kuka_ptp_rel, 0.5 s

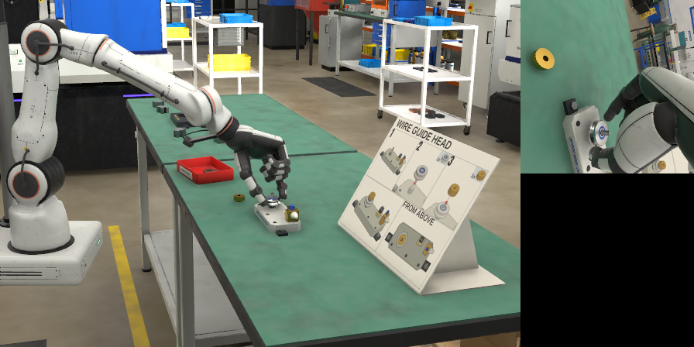R joints 8 3 114 33 28 -104, 669 -42 54, 37 -35 -86, 68 73 0, 31, tips 21 31 176, 21 103 178, 9 62 102, -14 59 90, -31 56 82. Torso joints 358. Base. Camera 635 -1826 620, 0 96 -27, 100 0 0

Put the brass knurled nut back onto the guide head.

PTP_REL {A1 -1.02, A2 -2.24, A3 -3.95, A4 -11.44, A5 7.87, A6 12.18}
GRIP(30.6)
SET_middle({middle_x 0.0, middle_y -0.3, middle_z 1.4})
SET_ring({ring_x 0.1, ring_y -1.6, ring_z 2.0})
